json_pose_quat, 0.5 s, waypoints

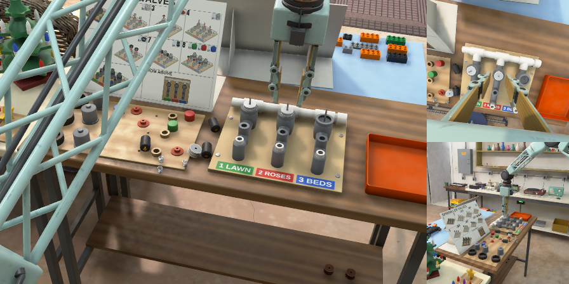R 747 -619 931, 2 0 -100, -39 -92 -1, 46. Base. Camera -273 -190 1662, 75 -18 -63, -21 -98 3
{"arm": {"position": [0.747, -0.619, 0.931], "rotation": [0.003, -0.980, 0.198, -0.009], "gripper": 0.046}, "base": [0.000, 0.000, 0.000]}

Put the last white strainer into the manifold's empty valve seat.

{"arm": {"position": [0.728, -0.509, 0.938], "rotation": [0.102, -0.869, 0.484, -0.001]}}
